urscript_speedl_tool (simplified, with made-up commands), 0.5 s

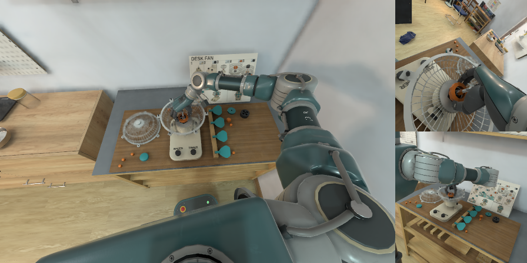R -78 567 409, 0 100 1, -95 1 -30, 46, tips 15 16 124, 24 77 125, 6 76 125, -10 42 56, -22 42 51. Base. Head -14 60. Camera 727, 0 87 49, 100 0 0

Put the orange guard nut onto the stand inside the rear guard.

speedl(in_tool([0.000, 0.000, 0.000, 0.00, 0.00, 0.00]), a=5)
rq_move(173)
set_thumb([0.000, 0.000, 0.000])
set_index([0.000, 0.000, 0.000])
set_middle([0.000, 0.000, 0.000])
set_ring([0.000, 0.000, 0.000])
set_little([0.000, 0.000, 0.000])
set_base([0.000, 0.000, 0.000])
set_head([0.00, 0.00])
